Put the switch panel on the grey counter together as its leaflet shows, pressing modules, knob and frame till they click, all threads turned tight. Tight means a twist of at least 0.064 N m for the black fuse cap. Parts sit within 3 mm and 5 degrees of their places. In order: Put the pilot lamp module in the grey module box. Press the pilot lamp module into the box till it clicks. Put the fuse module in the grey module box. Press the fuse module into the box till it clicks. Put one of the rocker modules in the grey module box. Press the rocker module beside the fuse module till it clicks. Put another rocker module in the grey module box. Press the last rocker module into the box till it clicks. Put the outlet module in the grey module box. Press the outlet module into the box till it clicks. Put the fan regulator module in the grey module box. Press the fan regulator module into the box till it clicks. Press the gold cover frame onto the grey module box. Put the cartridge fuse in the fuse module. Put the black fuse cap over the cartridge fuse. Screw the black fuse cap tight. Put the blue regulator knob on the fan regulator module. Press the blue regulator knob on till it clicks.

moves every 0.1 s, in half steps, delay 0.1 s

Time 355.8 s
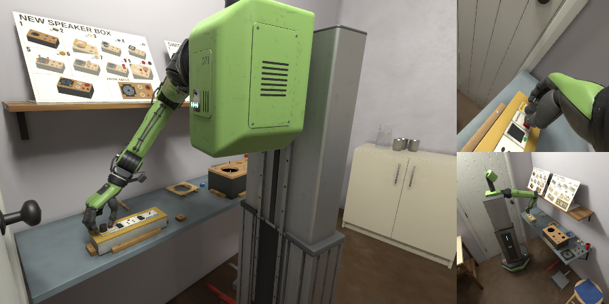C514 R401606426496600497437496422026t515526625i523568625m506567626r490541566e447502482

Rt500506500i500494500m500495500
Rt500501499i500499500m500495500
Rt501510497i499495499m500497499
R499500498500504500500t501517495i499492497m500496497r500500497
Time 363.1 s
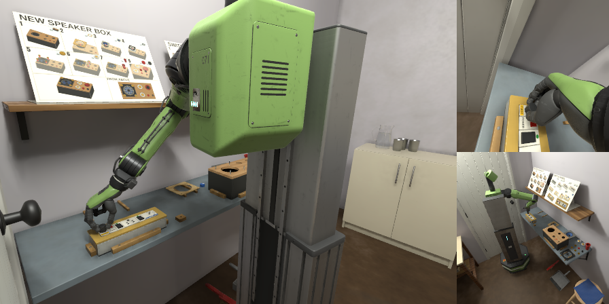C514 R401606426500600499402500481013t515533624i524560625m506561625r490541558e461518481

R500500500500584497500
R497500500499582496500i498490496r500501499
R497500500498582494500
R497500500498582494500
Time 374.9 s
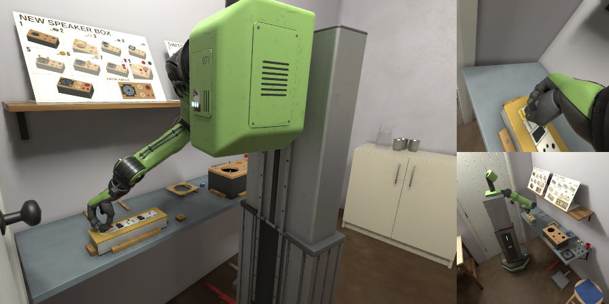C514 R401606426500600498406501535013t515533624i523561625m507561625r490542556e470534473

R499500498498582494500
R497500500498582494500
R498500501499584496500
R498500501500584497500
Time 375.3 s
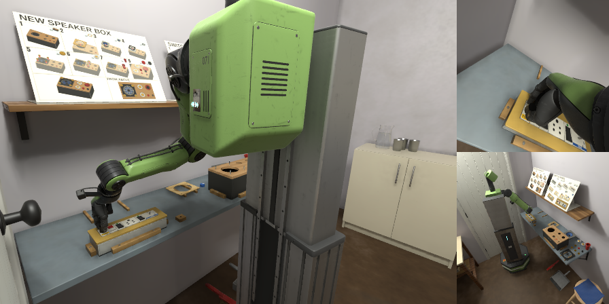C514 R401606425502600495438505579013t515532624i523561625m507561625r490542556e470546461

R497500500502570499500
R499500498502536499500
hold
hold
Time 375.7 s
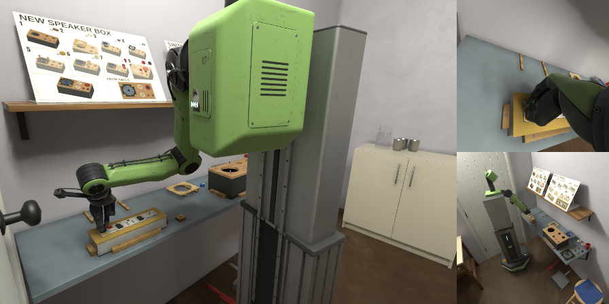C514 R401606425501600495474505596013t516532624i523561625m507561625r490542556e465554450

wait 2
R500500500t500511497i499495499m499495499r500501500
Rt500501500i500499500m500499500r500501500
Rt500499500i500501500m500501500r500499500
Rt500498500i500503500m501503500r500499500
Rt500497500i500504500m500504500
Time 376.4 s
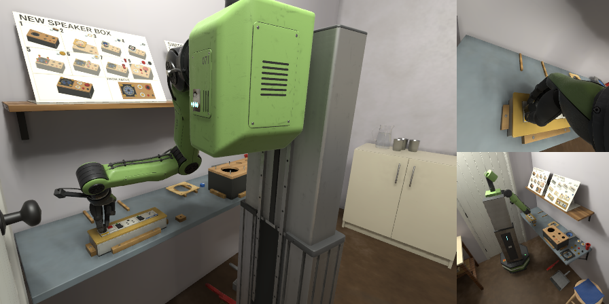C514 R401606425501600495474505596018t516530624i523562625m507562625r490542556e465554450

Rt500495500i500506500m500507500r500500502
Ri500505500r500499505
Rt499497500r500498506
Rr500499506
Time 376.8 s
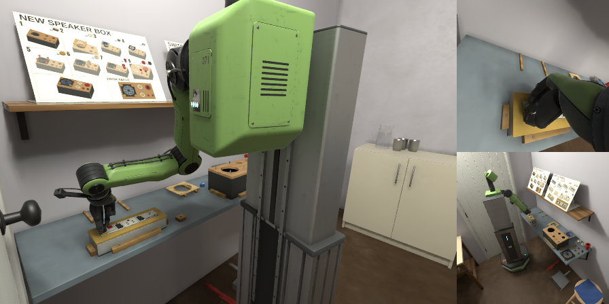C514 R401606425501600495474505596028t516525624i523568625m507569625r490541559e465554450

Rr500500505
R500498500498482501500
R501498502498442501500r500500502
R501498502500414503500
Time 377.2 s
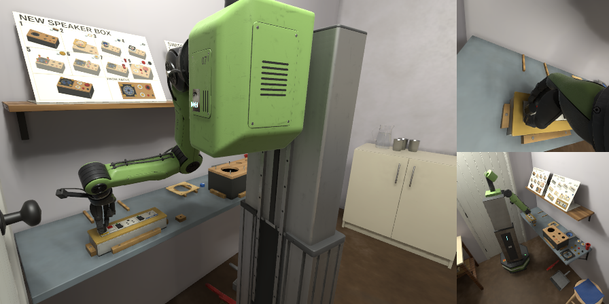C514 R401606426502600495456505590030t515524624i523569625m507569625r490540565e467551455

R501498502503402503500
R502500499504402505500
R500500497502402506500
R502500499501402507500
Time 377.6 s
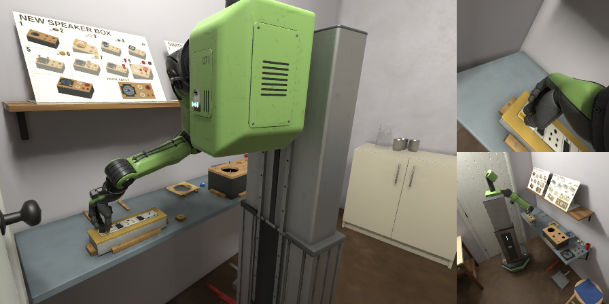C514 R401606426501600499411502546030t515524624i523569625m507569625r490540566e470540468

R502500499500402503500
R499500498500402500500
R497502497499402498500
R499502498499404498500
